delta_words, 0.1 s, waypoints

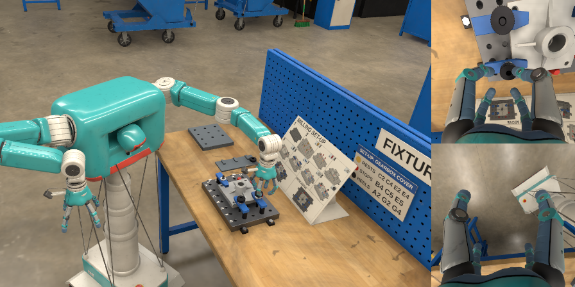R -388 913 967, -1 100 1, 49 0 87, 126, tips 0 -73 123, 72 0 123, 0 72 123, -72 0 123. L 247 954 1208, 1 100 0, -88 1 48, 44, tips 0 29 123, 28 0 123, 0 -29 123, -28 0 123. Base. Camera 1079, 3 53 85, 100 -6 0

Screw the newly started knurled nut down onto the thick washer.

R away 1 tipaway 0t500500500i500500500m500500500r500500500 L left 12 away 6 tipleft 1 open 2t500501500i501500500m500498500r499500500 B500500500
